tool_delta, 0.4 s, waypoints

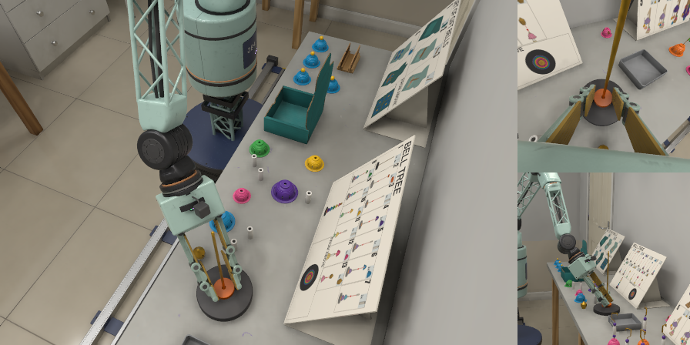R -88 877 346, 32 76 -57, -88 1 -48, 44. Base. Camera 935, -1 80 60, 100 1 0

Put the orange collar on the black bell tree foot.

R500500500500500500517
